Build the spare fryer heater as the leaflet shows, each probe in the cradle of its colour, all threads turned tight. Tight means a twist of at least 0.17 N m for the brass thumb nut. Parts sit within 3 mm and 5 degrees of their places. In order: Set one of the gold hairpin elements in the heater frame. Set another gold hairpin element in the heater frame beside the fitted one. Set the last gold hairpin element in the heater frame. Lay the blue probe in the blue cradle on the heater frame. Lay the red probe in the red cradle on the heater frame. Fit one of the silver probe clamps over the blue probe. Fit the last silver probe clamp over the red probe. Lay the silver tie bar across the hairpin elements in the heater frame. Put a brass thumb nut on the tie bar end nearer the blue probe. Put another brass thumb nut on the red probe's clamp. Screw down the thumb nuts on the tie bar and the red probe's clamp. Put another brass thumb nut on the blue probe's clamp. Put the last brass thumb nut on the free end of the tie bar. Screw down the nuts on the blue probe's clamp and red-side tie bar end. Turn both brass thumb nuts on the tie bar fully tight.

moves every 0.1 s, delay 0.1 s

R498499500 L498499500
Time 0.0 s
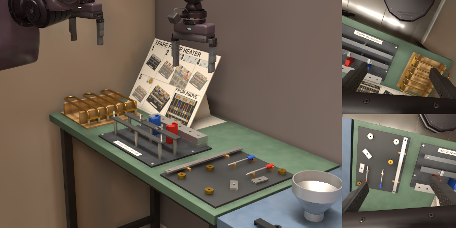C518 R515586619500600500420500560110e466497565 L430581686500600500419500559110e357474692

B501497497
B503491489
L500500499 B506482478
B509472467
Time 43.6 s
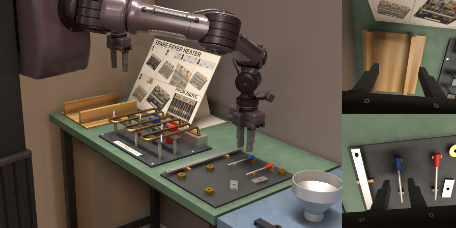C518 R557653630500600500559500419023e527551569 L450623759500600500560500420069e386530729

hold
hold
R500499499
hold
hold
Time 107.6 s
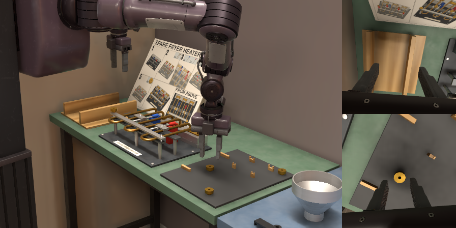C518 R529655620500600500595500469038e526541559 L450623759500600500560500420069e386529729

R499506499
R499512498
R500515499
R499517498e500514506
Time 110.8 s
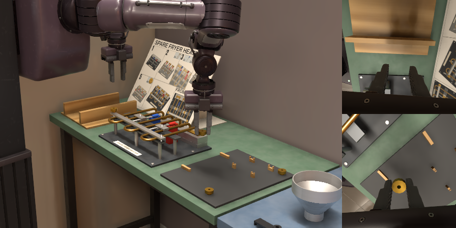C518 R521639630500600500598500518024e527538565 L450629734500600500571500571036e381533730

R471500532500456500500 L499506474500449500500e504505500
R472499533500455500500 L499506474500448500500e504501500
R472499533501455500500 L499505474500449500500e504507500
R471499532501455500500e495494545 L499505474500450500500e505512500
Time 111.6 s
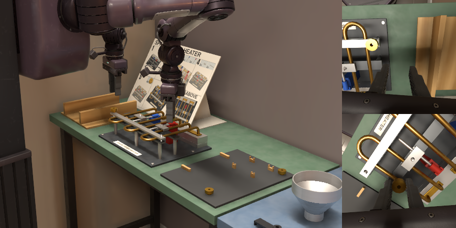C518 R498639657500600500511500599024e526535598 L450634712499600500445500584036e383540730

R487504514501479500500 L500510466500495500500e514510497
R492509507501489501500 L500508474e510507498
R497510501500495500500 L499507483e508506498
R499504500
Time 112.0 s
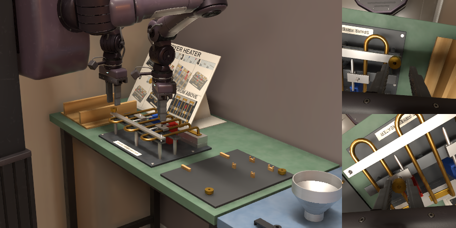C518 R492641664499600500478500598024e522535608 L449639699499600500436499577035e388544729

hold
hold
hold
hold
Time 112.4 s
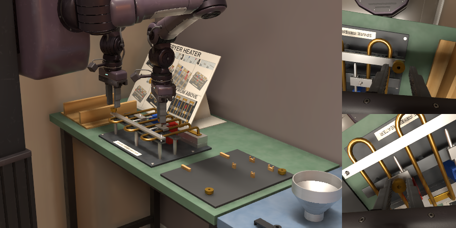C518 R492643665500600500476500597024e522535609 L449640698499600500436500577035e389544729

R500499499
R501499498
hold
hold
hold
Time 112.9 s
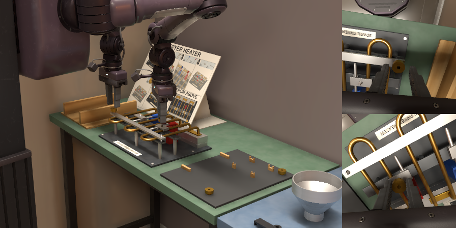C518 R492642664500600500477500597024e522535608 L449640698499600500436500577035e389544729

R499502500 L499504499
R499505500 L500509498
R500505499 L500512498
R500503499 L499510499
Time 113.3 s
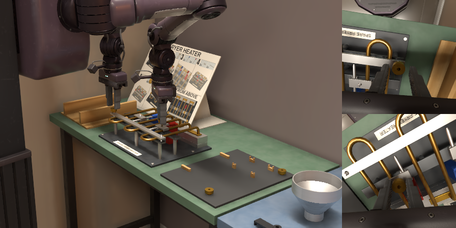C518 R492644665500600500477500597024e522536609 L449642697499600500436500577035e389545729

R499503499 L499506500
R499503499
hold
hold
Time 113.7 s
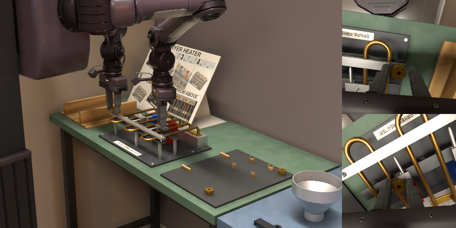C518 R492645665500600500477500597024e522537609 L449645697500600500436500577035e390547728

L500499499500500500464
hold
hold
hold
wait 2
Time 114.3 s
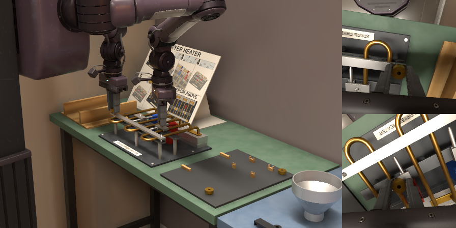C518 R492645665500600500477500597024e522537609 L450645697499600500436500577024e390547728

R500501499500514500500 L499499499500510500500
R500501499500537500500 L499499499500529500500
R500501499500553500500 L499499499500541500500e504491500
R500501499500558500500 L499499499500544500500
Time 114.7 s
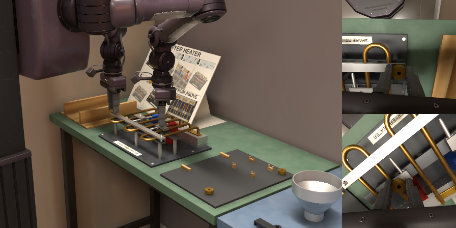C518 R492645665500600500503500600024e522539608 L450645697500600500453500588024e390546728

R500501499500559500500 L499499499500545500500
R500501499500559500500 L499499499500544500500e506489499
R500501499500559500500 L499499499500544500500
R500501499500558500500 L499499499500544500500
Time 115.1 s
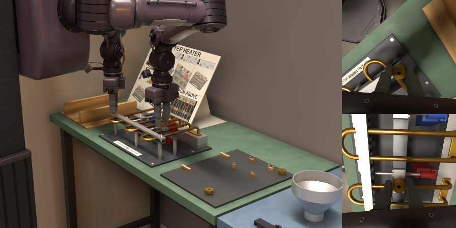C518 R492645665500600500580500560024e523545605 L450645697500600500520500598024e392542728

R500501499500559500500 L499499499500545500500e506490498
R500501499500559500500 L499499499499545500500
R500501499500559500500e500502500 L499499499500544500500
R500501499500559500500 L499499499500544500500
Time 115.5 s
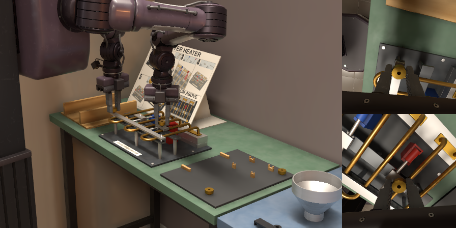C518 R492645665500600500597500476024e523551603 L450645698500600500578500563024e394537728

R500501499500559500500e499500501 L499499499500545500500e507488496
R500501499500559500500e500498501 L499499499500545500500
R500501499500558500500e499498503 L499499499500544500500e503499498
R500501499500558500500e499499503 L499499499500544500500
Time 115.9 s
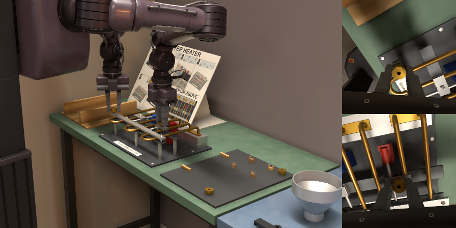C518 R493645665500600500541500409024e523550603 L450645698500600500600500499024e396532727

R500501499500559500500 L499499499500544500500e501501500
R500501499500559500500e499501502 L499499499500545500500e500503500
R500501499500559500500 L499499499500545500500
R500501499500559500500e499500502 L499499499500545500500e501501499
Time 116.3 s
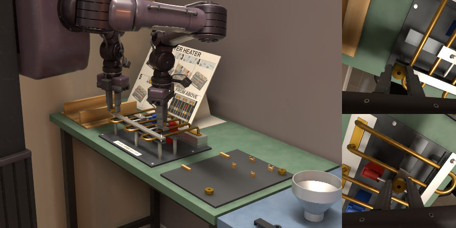C518 R493645665500600500455500411024e523550603 L450645697500600500577500436024e396533727

R500501499500558500500e499499503 L499499499500544500500
R500501499500558500500e499498503 L499499499500544500500e501501500
R500500499500559500500e499501502 L499499499500545500500e500504500
R500500499500559500500e499503501 L499499499500544500500
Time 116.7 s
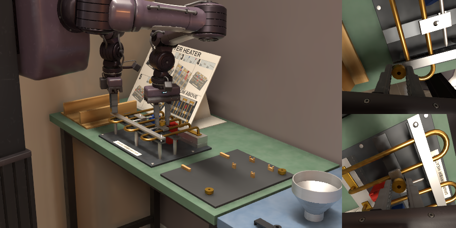C518 R492645665500600500402500479024e523550604 L450645697500600500518500402024e397532726

R500500499500545500500e499499502 L499499499500534500500e502500499
R500500499500521500500 L499499499500516500500
hold
hold
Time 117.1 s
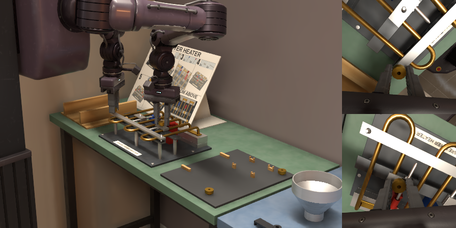C518 R492645665500600500409500541024e523550604 L450645697500600500470500404024e396532727

R500500499500500500510 L499499499500499500510
R500500499500500500509
hold
hold
hold
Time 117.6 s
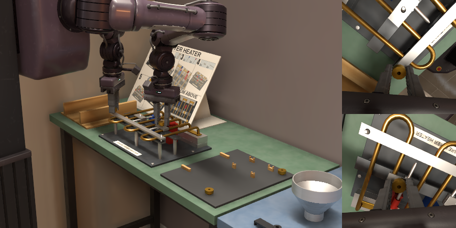C518 R492645665500600500409500542026e523550604 L450645697500600500470500404026e396532727

R499500499 L500499499500500500500
R499500499500496500500 L500499500500497500500
R499499499500475500500 L499499500500481500500
R499499500500453500500e499488507 L499499499500464500500
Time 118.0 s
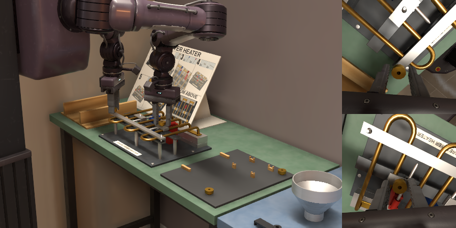C518 R493646664500600499406500535033e523550604 L450645697500600500476500403034e396532727

R499499500500444500500 L499499499500457500500
R499499500500442500500 L499499500500455500500
R499499499500442500500e498486507 L499500499501455500500
R499499499500442500500 L499500499501456500500
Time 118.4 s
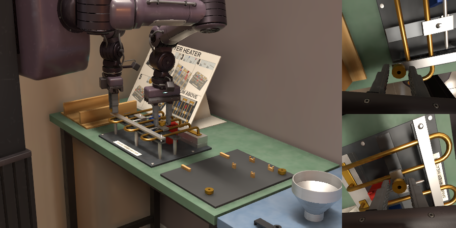C518 R493646665500600499412500452033e523545606 L450645698500600500541500409034e393537728

R499499499500442500500 L500499499500456500500
R499499499501442500500e497486507 L500499499500456500500e498508501
R499499499501442500500 L499499499500456500500
R500499499500442500500 L499500499500455500500
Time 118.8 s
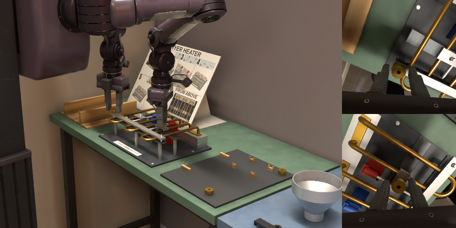C518 R493646664500600500483500401033e522538608 L450645697500600500589500455034e392542728

R500499499500442500500e495485508 L500500500500455500500
R499499500501442500500 L499499500500456500500
R499499499500443500500 L499499499500456500500e500507499
R500499499500443500500e496494506 L499500499500456500500
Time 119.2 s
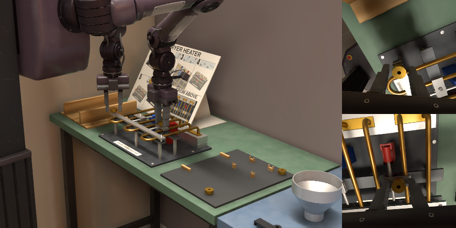C518 R492646664500600500567500426033e520531611 L449645697500600500597500523034e389546729

R500499500501442500500e500500500 L500499499500456500500
R499500499501442500500e500502500 L499499499500455501500
R500499499500442500500e500503500 L500499499500456500500e502500499
R500499499500442500500e499501502 L499500499500456500500e504497499
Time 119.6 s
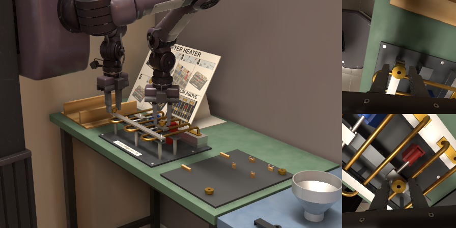C518 R493646665500600500600500505033e519529612 L449645697500600500560500580034e388549729

R499500499500442500500e499500502 L500499499500456500500
R499500499500442500500e501504500 L499500499500455500500e501506499
R499499499500443500500e500501501 L499500499500455500500e504498499
R499499499501443500500e499501502 L500499499500456500500
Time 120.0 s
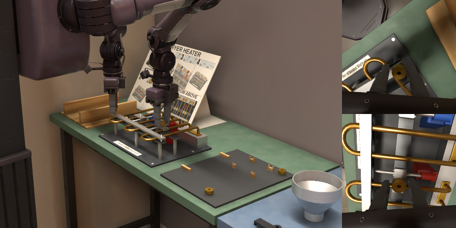C518 R493646664499600500558501581033e520530612 L449645697500600500496500600034e388550729

R499499499501442500500 L499499499500456500500
R500500499500446500500 L499500499500459500500
R500499500500467499500 L499499499500475500500
R500499499500489500500 L499499499500492500500
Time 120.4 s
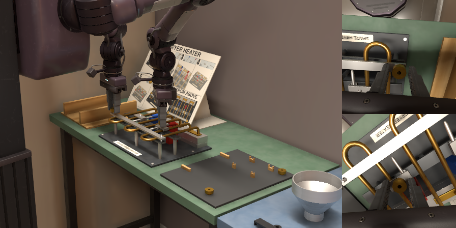C518 R493646664500600500481500598033e518527614 L450645697500600500438500579034e388551728

hold
hold
hold
hold
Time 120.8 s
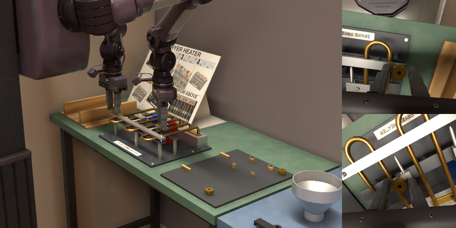C518 R493646664499600500477500597033e518526614 L450645697500600500436500577034e388551728

R499499500500500500467 L499499500500500500466
hold
hold
hold
hold
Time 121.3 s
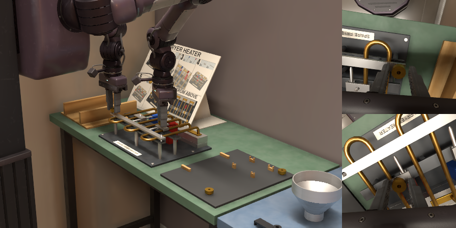C518 R493645665499600500477500597025e518526614 L449645697500600500436500577033e388551728

L499500499
R499500498500513499500 L499500499500510500500
R499500498500537499500 L499500499500528500500e505493500
R499500498500553500500 L499500499500541500500
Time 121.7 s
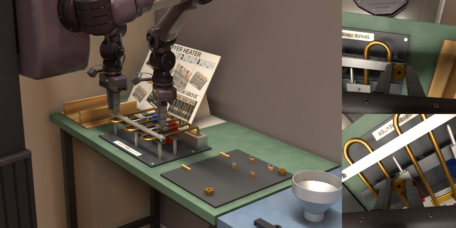C518 R493645665500600500493500600024e519528613 L450645697500600500446500584024e388550729

R499500499500558501500 L499500499500544500500
R499500499500558501500 L499500499500544500500
R499500499500558500500 L499500499500545500500e505491500
R500500499500558500500 L499500499500545500500
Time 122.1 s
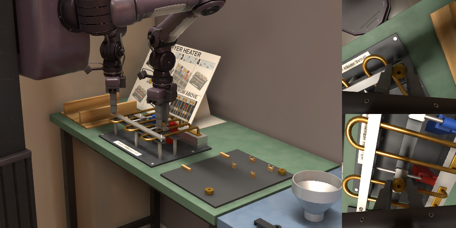C518 R493645665500600500564500576024e521534610 L450645697500600500502500600024e389548729

R500500499500558500500 L499500499500544500500
R500500499500558500500e502513495 L499500499500544500500e507489499
R500499499500558500500 L499500499500545500500
R500499499500558500500 L499500499500544500500
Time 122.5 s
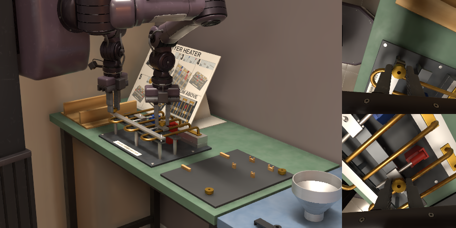C518 R492645664500600500600500497024e523541607 L450645697500600500566500575024e391543728

R500499499500558500500 L499499499500544500500
R500499499500558500500e500512497 L499499499500545500500
R500499499500558500500 L499499499500545500500
R501499499500558500500 L499499499500544500500
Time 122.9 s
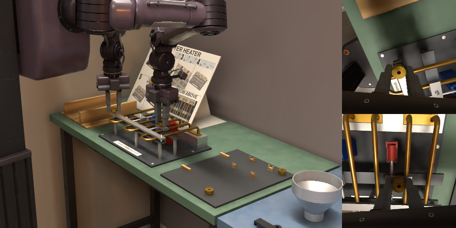C518 R492646665500600500560500420024e523547604 L450645697500600500599500516024e393539728

R501499499500558500500e499509498 L499499499500544500500e507488496
R501499498500558499500e499500503 L499499499500544500500
R501499498500558499500 L499499499500544500500
R501499498499558500500e499499503 L499499499500545500500
